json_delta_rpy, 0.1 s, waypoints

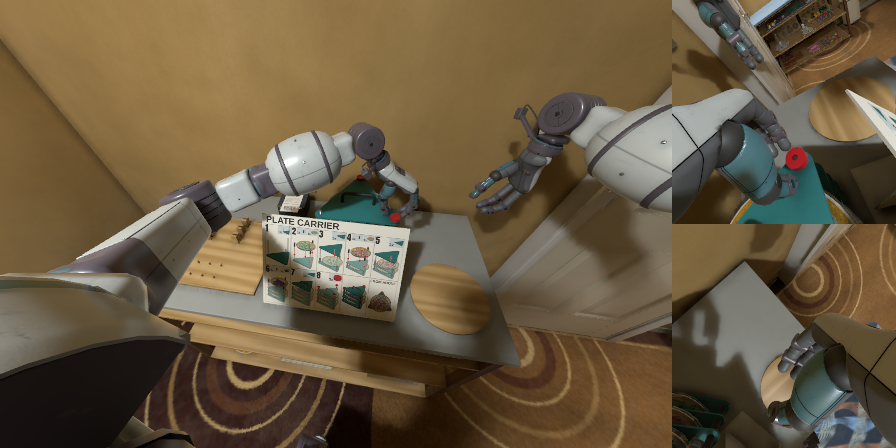R 748 -171 290, -34 63 -70, 30 -63 -71, 44, tips 22 26 153, 30 90 154, 6 90 154. L 684 53 222, -1 0 -100, -35 94 0, 35, tips 21 -30 153, 30 -86 154, 5 -86 154. Base. Head 22 46. Camera 120 30 708, 65 26 -72, 37 -93 0

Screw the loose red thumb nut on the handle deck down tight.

{"right": {"position": {"x": 0.0, "y": 0.0, "z": 0.1}, "rotation": {"roll": 0.0, "pitch": -0.1, "yaw": 0.1}, "grip": 0.38, "thumb": {"thumb_x": -0.2, "thumb_y": 0.1, "thumb_z": 0.0}, "index": {"index_x": 0.0, "index_y": -0.1, "index_z": 0.0}, "middle": {"middle_x": 0.0, "middle_y": 0.9, "middle_z": -0.1}}, "left": {"position": {"x": -12.1, "y": -5.2, "z": -1.6}, "rotation": {"roll": 0.1, "pitch": 0.0, "yaw": -0.1}, "thumb": {"thumb_x": -0.7, "thumb_y": -0.7, "thumb_z": 0.2}, "index": {"index_x": 0.0, "index_y": 0.8, "index_z": -0.4}, "middle": {"middle_x": 0.0, "middle_y": -0.2, "middle_z": 0.1}}, "base": {"forward": 0.3, "left": -0.5, "turn_left": 0.0}, "head": {"pan": -0.4, "tilt": 0.0}}
